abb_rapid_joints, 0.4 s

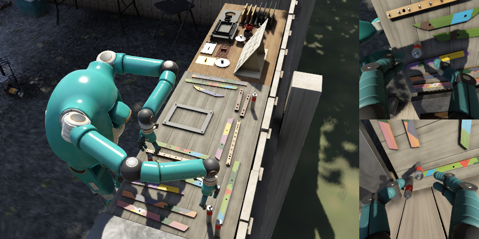R joints 84 53 -69 55 89 -84 -46, 611 -335 890, 1 0 -100, 43 90 1, 55, tips 0 -37 145, 12 35 146, -12 35 146. L joints 102 21 -85 109 -92 78 82, 297 -77 886, -1 0 -100, 89 -45 -1, 55, tips 0 37 146, 12 -35 147, -12 -35 147. Torso joints 468. Base. Camera 620 -1138 2134, -11 72 -69, 99 13 -2
T_ROB_R: MoveAbsJ [84.4,53.3,-69.4,54.5,88.8,-84.3,-45.9], vmax, fine, tool0;
T_ROB_R: g_MoveTo 55.2;
T_ROB_R: Set_thumb [0.0,-36.8,145.5];
T_ROB_R: Set_index [11.5,35.5,146.4];
T_ROB_R: Set_middle [-11.5,35.5,146.5];
T_ROB_L: MoveAbsJ [102.5,21.1,-85.4,108.8,-92.4,78.1,81.9], vmax, fine, tool0;
T_ROB_L: g_MoveTo 55.0;
T_ROB_L: Set_thumb [0.0,37.0,145.8];
T_ROB_L: Set_index [11.5,-35.1,146.9];
T_ROB_L: Set_middle [-11.5,-35.1,146.9];
Set_torso [468.2];
Set_base [0.0,0.0,0.0];

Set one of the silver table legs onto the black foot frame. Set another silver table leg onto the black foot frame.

T_ROB_R: MoveAbsJ [81.7,50.6,-69.3,50.0,87.7,-81.2,-48.5], vmax, fine, tool0;
T_ROB_R: g_MoveTo 40.5;
T_ROB_R: Set_thumb [0.0,-28.6,145.5];
T_ROB_R: Set_index [11.5,27.5,146.4];
T_ROB_R: Set_middle [-11.5,27.5,146.5];
T_ROB_L: MoveAbsJ [99.4,20.1,-88.6,108.1,-96.5,76.0,82.3], vmax, fine, tool0;
T_ROB_L: g_MoveTo 39.0;
T_ROB_L: Set_thumb [0.0,27.7,145.9];
T_ROB_L: Set_index [11.5,-26.2,147.0];
T_ROB_L: Set_middle [-11.5,-26.2,147.0];
Set_base [-0.1,0.2,0.0];
